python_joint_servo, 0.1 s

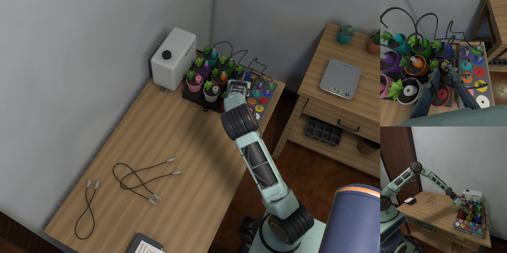R joints 24 52 -35 93 33 7 0, 425 -582 145, 15 -63 -76, -95 -30 6, 24. Torso joints 400. Base. Camera 179 416 1511, 22 -44 -87, -89 -46 0
arm.servo_j([0.427, 0.903, -0.611, 1.630, 0.582, 0.113, -0.002])
arm.gripper.move(0.024)
torso.move(0.400)
base.move(0.000, 0.000, 0.000)

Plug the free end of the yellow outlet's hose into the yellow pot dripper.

arm.servo_j([0.192, 0.907, -0.788, 1.704, 0.500, 0.222, 0.008])
